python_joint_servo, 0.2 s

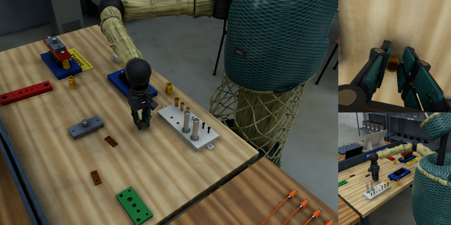R joints 90 36 87 108 -91 -87 -5, 697 -55 852, 0 0 -100, 97 -23 0, 21. Torso joints 561. Base. Camera 1162 624 1632, -50 -56 -67, -75 66 1
arm.servo_j([1.570, 0.629, 1.523, 1.882, -1.591, -1.526, -0.088])
arm.gripper.move(0.021)
torso.move(0.561)
base.move(0.000, 0.000, 0.000)

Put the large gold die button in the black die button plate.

arm.servo_j([1.589, 0.634, 1.525, 1.889, -1.574, -1.534, -0.087])
arm.gripper.move(0.000)
